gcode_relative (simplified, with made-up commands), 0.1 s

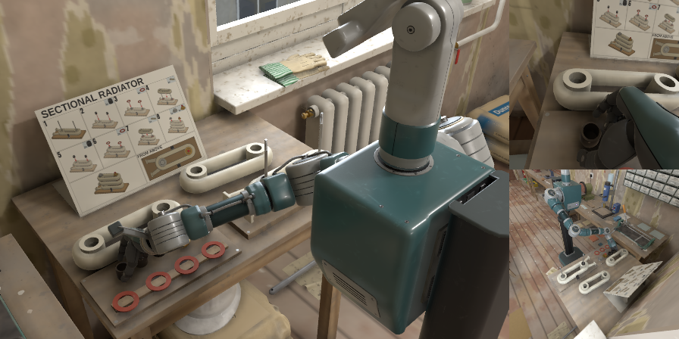R 594 222 19, 18 44 -88, 93 -38 0, 36, tips 15 12 124, 15 81 125, 6 44 74, -10 40 66, -22 39 60. Base. Camera -289 554 941, 62 -52 -59, -65 -76 -1

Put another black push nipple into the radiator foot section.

G91 G1 X0.0 Y0.0 Z0.0 A0.0 B0.0 C0.0 S31.1
M100 (thumb) 0.0 2.5 0.0
M100 (index) 0.0 -2.6 0.0
